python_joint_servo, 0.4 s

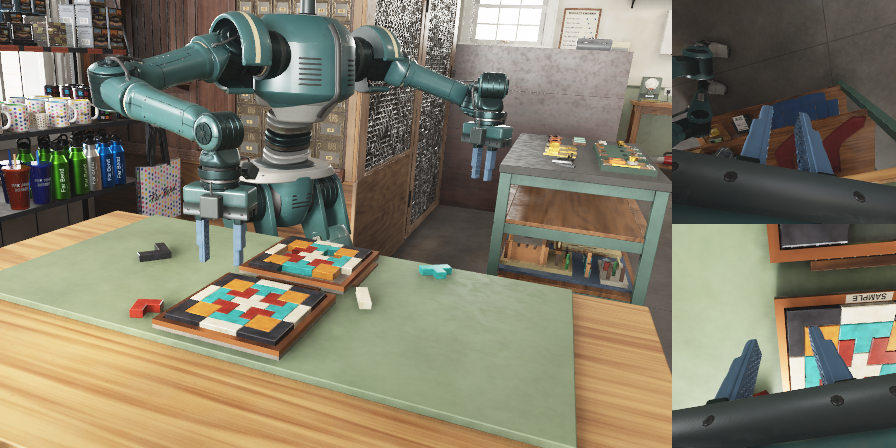R joints 43 73 -53 91 -102 81 67, 422 -464 70, 1 1 -100, 80 61 1, 50. L joints 60 51 -60 110 -106 101 -38, 433 239 144, 0 1 -100, 100 0 0, 24. Torso joints 439. Base. Camera 1211 -902 403, -72 63 -29, 65 76 5
right.servo_j([0.753, 1.283, -0.933, 1.595, -1.782, 1.411, 1.176])
right.gripper.move(0.050)
left.servo_j([1.049, 0.889, -1.050, 1.912, -1.850, 1.771, -0.659])
left.gripper.move(0.024)
torso.move(0.439)
base.move(0.000, 0.000, 0.000)

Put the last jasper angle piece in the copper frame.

right.servo_j([0.796, 1.251, -0.911, 1.231, -1.749, 1.403, 0.668])
